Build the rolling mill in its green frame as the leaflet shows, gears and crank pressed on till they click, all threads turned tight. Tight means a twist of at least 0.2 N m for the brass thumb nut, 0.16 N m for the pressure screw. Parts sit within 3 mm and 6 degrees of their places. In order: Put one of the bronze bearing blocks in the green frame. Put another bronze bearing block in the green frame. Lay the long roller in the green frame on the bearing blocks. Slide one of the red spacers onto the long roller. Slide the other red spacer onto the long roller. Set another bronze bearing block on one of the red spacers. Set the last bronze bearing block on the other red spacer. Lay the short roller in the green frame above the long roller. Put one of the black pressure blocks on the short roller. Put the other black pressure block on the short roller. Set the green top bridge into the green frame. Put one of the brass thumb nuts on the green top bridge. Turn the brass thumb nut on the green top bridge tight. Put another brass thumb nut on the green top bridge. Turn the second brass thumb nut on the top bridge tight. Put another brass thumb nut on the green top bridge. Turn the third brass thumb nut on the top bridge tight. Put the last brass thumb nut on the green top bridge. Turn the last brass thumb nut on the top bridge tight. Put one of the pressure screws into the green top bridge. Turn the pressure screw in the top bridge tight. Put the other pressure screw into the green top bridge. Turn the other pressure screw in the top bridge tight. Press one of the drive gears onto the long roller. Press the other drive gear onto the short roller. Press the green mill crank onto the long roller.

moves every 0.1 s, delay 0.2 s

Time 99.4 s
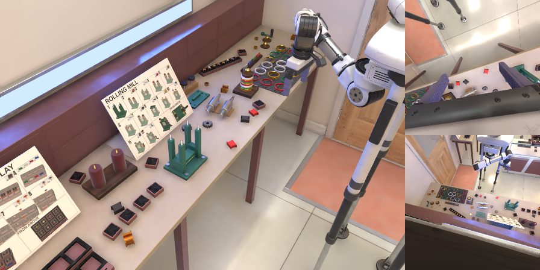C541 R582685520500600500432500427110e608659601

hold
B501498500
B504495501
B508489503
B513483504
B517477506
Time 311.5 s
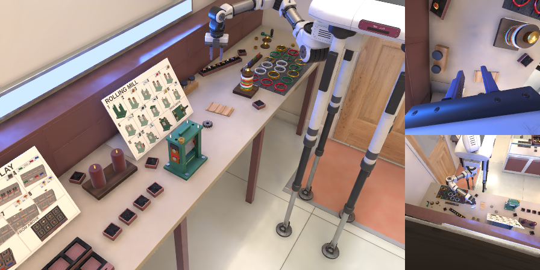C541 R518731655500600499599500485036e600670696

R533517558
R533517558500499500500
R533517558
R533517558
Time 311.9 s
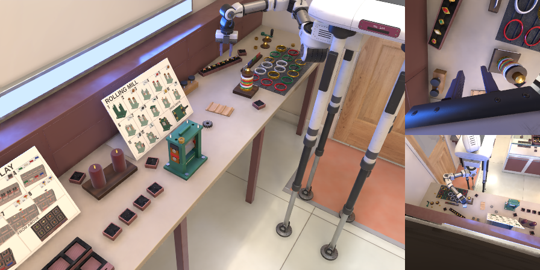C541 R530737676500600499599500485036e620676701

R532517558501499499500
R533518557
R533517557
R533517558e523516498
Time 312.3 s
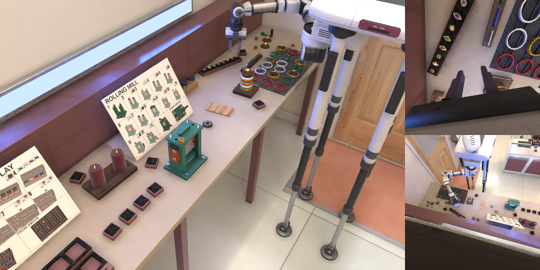C541 R546745703500600499599500487036e636681701

R532517558e519516498
R533518557
R533518557501499500500
R533517558
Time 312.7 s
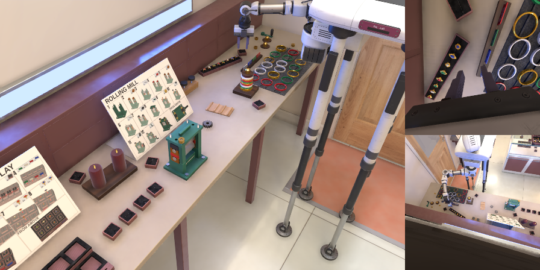C541 R558751723500600499599500487036e646687700

R533517558
R532517557
R530517553
R528515548500499500500
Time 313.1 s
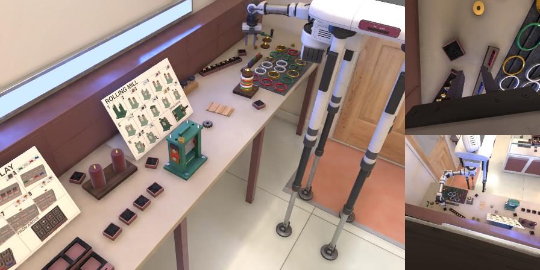C541 R574759750500600499599500488036e649692700

R521511538
R514508527
R506504514
hold
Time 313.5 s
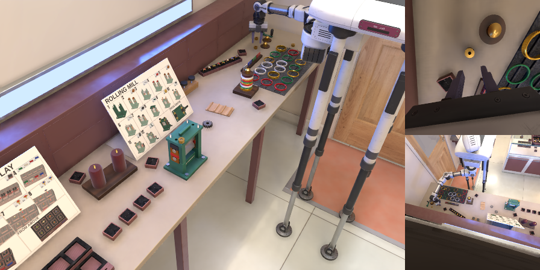C541 R586765770500600499599500489036e644697701

hold
hold
hold
hold
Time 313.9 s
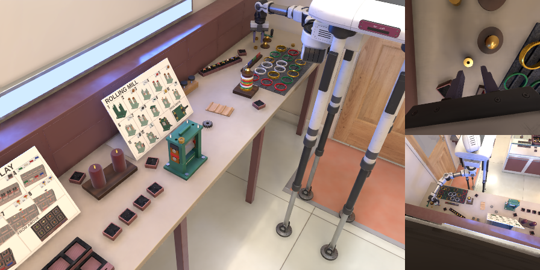C541 R587766773500600499599500489036e642698702

hold
R499500500
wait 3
R498507503501503500500
R495515506501506499500
R495521506500507499500
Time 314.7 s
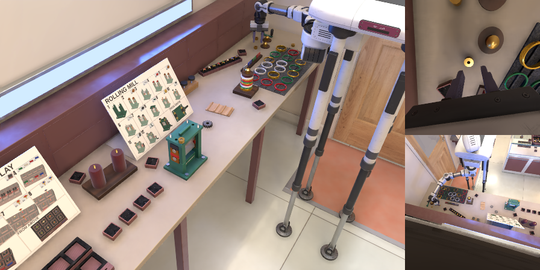C541 R587766773500600500599500489036e642698702

R496521505500506500500
R499519503
R500515501
R500509500
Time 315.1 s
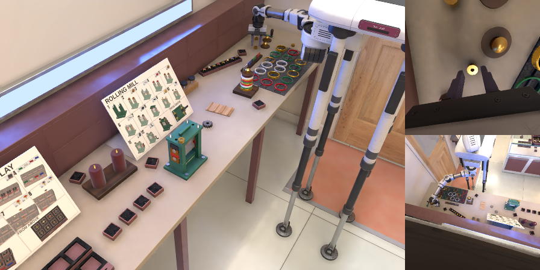C541 R585774776500600500598500480036e637702702

hold
hold
hold
R500500500500500500464
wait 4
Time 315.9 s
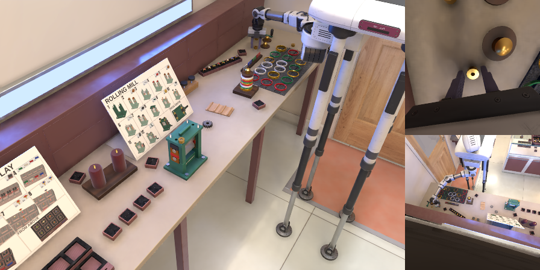C541 R585777776500600500598500480036e636704702

hold
hold
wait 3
R500486500
R500472499500499500500
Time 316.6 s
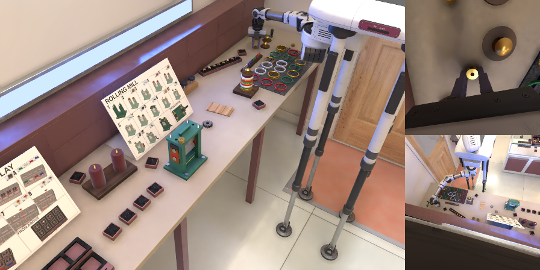C541 R585777776500600500598500480023e636704702

R497462493500495500500
R493462483500489500500
R487465470500479500500
R483469459499472500500
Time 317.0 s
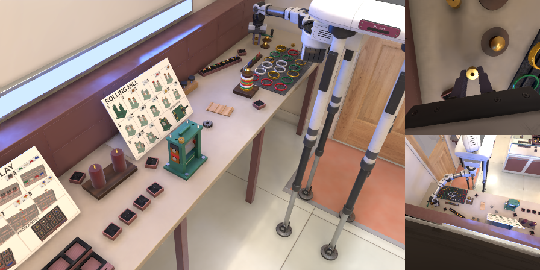C541 R585768775500600501598500483023e639699702

R480472453499468500500
R479473452499467500500
R479473452499467500500e511488496
R480473452499467500500
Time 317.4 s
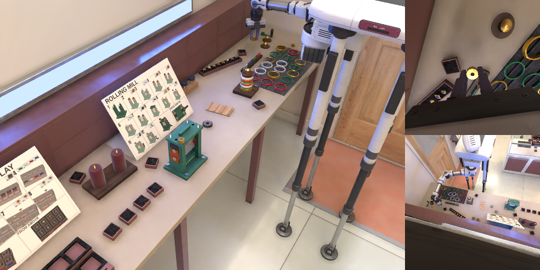C541 R578755760500600501598499518023e647690700

R480473452499467500500
R480473452499467500500
R479473452499467500500
R479473452499467500500
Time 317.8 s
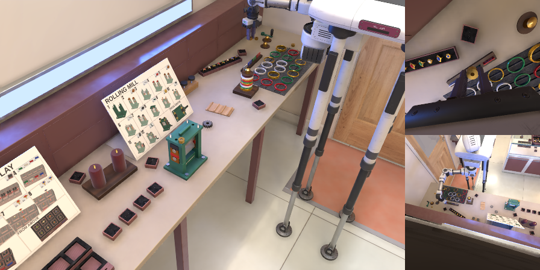C541 R570744740500600501580499561023e651685699

R479474452499467500500
R479475452499467500500
R479478450499467500500
R479482450499467500500
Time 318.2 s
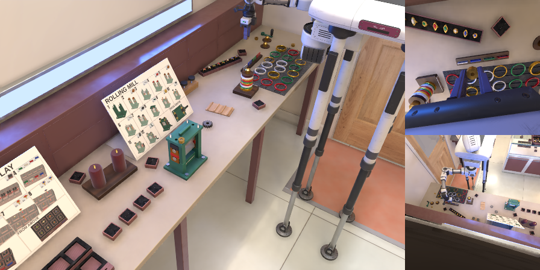C541 R561733720500600501544499590023e649679698

R479486449500467500500
R478489449500468500500
R477493448499468500500
R477496447499468500500
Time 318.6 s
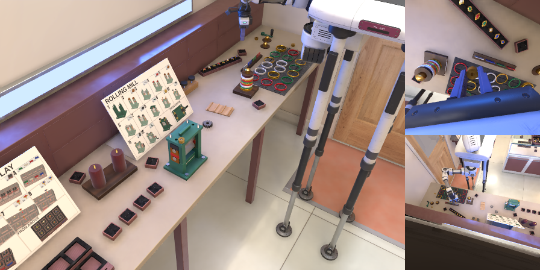C541 R552726700500600501498499600023e643676699

R477498446499467500500
R478499446499467500500e462506503
R478500447499468500500
R477500447500468501500
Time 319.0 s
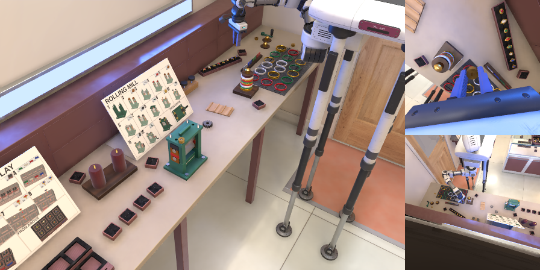C541 R543724678500600500453500588023e630675701

R477500446500468501500
R477500445500467500500
R478500446499467500500
R477500447499468500500
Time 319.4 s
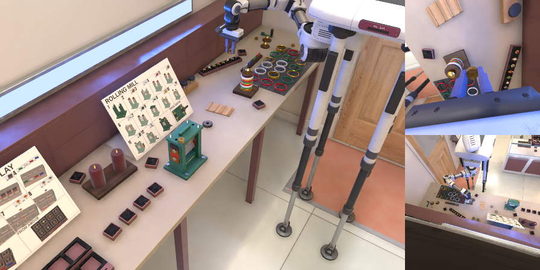C541 R534724659500600500422500562023e612676700

R478500446500468500500
R478500446500468500500
R477500446500467500500
R477500446499467500500
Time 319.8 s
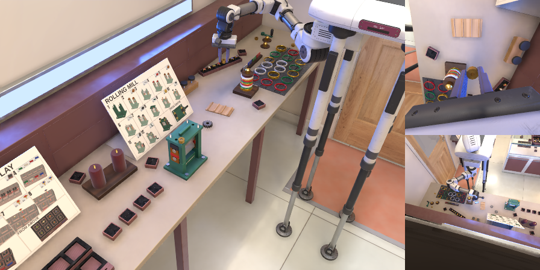C541 R524724634501600500401501514023e590677694

R478500446499468501500
R478500447499468501500
R478500447500468501500
R477500446500468500500
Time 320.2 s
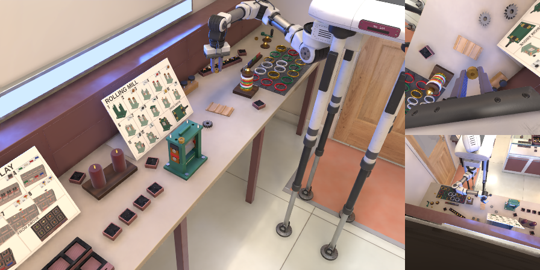C541 R514724612501600500405501468023e570677682

R478500446500467500500
R478501446500467500500
R478501446500468501500
R477500446499468501500
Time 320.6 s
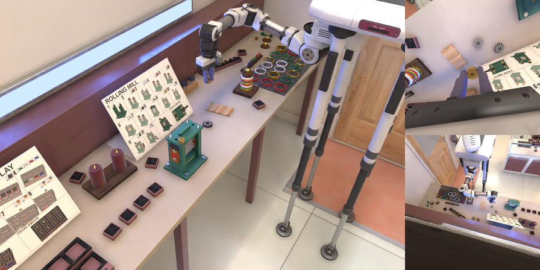C541 R505724590501600500430501429023e553678665

R477500447499467500500
R477500447500467500500
R478500447500468501500
R478500447500468501500
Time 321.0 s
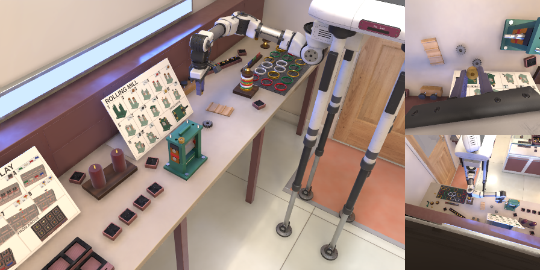C541 R496724570501600500464500407023e541680644

R478501448499469501500
R479501451499470501500
R483500461500476501500
R487499473500483501500
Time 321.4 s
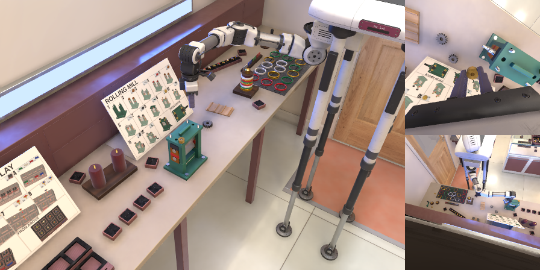C541 R486724546501600500515500401023e536681619

R492499486500491501500
hold
hold
hold
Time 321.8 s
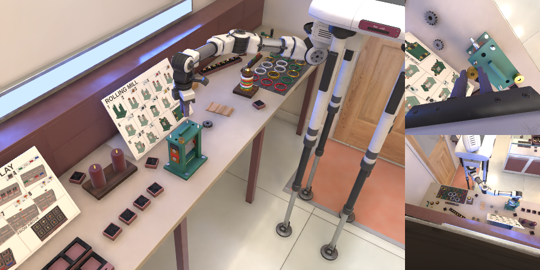C541 R480724533500600500541500409023e536681603

hold
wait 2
R504506499499497499500
R507511497499494499500
R506512497499494499500
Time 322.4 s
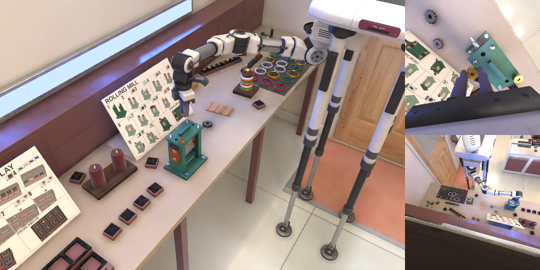C541 R480724533500600500541500409023e536681603

R504510498
R502508499
R501506499
hold
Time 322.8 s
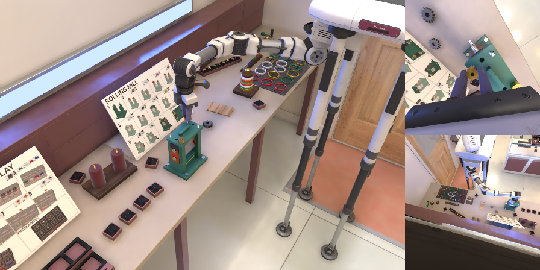C541 R482728532501600499547499412023e535683605

R500501500
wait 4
R501500500
hold
hold
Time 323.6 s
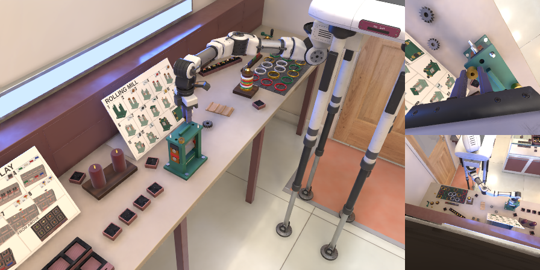C541 R483730532501600499547499412023e535684605

R500502500500499500507
R500504500500503500500
R500504500500524500500
R501502500501547500500
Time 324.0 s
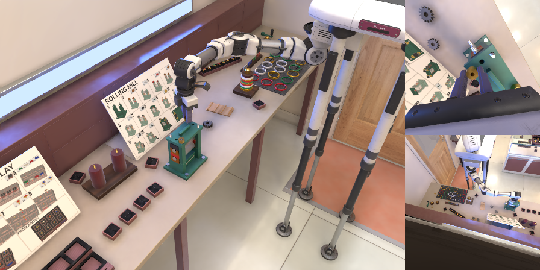C541 R483730532501600499547499412023e535684605

R501501500501560499500
R501501500501562499500
R501501500501562499500
R501501500501562500500e500502501
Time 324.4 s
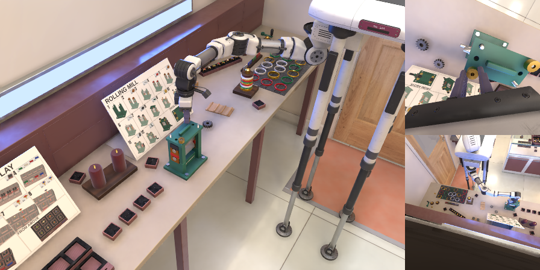C541 R482731532501600499483499401024e535684605

R501501500501562500500
R501501500501562499500
R501501499501562499500
R501501499501562499500
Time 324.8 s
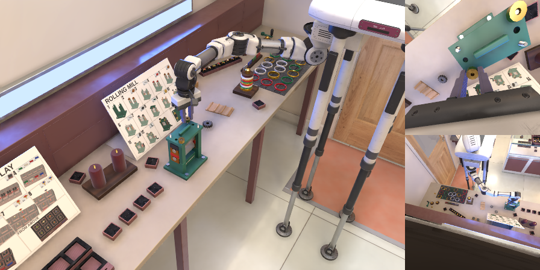C541 R483731532500600499413500450024e535684605

R501501499501562500500
R501501499500562500500
R501501499500562499500
R500501499501562499500
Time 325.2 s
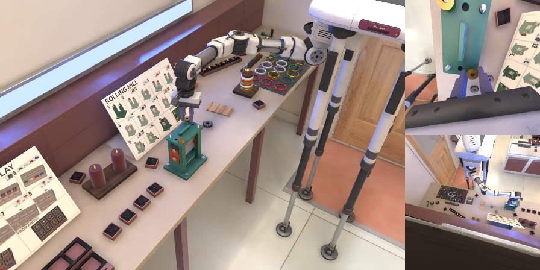C541 R483731532500600499406501535024e535683605

R500501500501562499500
R500501500501562500500
R500501500501562500500
R500501499501562500500
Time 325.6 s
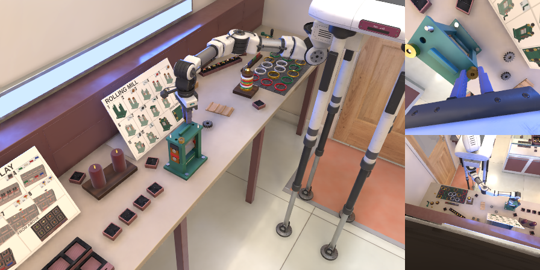C541 R483731532501600499457501590024e536682605

R500501499501562500500
R500501500501562500500
R500501500501562499500
R500500500501562499500
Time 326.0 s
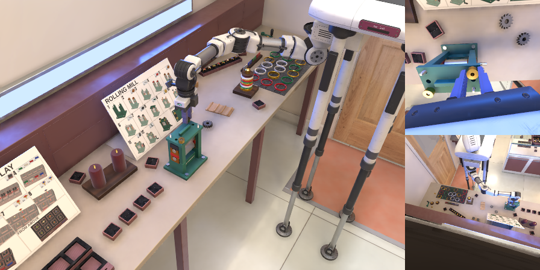C541 R483731532501600499552501585024e536680605

R501500500501563499500
R501501500501559500510
R501501500501538500506
hold
